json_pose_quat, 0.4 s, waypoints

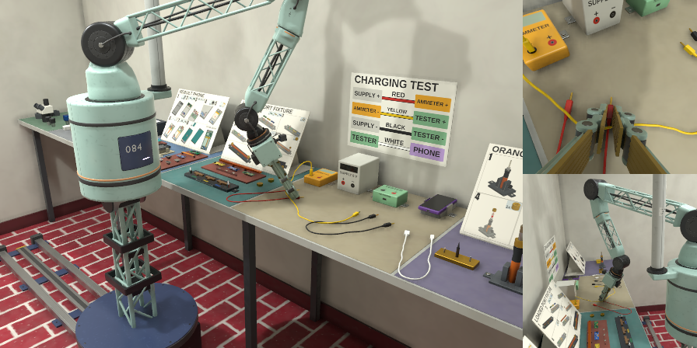R 455 444 28, 31 38 -87, 77 -64 0, 11. Base. Camera 1479 -757 670, -66 67 -34, 71 70 -1
{"arm": {"position": [0.455, 0.444, 0.028], "rotation": [0.110, -0.874, -0.413, -0.232], "gripper": 0.011}, "base": [0.000, 0.000, 0.000]}

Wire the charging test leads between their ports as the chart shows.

{"arm": {"position": [0.456, 0.445, 0.035], "rotation": [0.110, -0.874, -0.412, -0.231], "gripper": 0.000}}
